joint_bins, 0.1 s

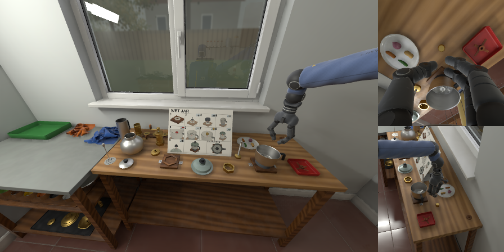R joints -26 128 8 99 -62 30 -86, 669 -661 131, -1 0 -100, -91 -41 1, 15, tips 0 -20 176, 15 18 178, -15 18 178. Torso joints 525. Base. Camera 144 -23 577, 86 -15 -49, -17 -98 -1

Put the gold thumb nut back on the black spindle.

124 127 128 126 131 126 128 26 128 128 128 128 128 128 128 128 128 128 128 128 128
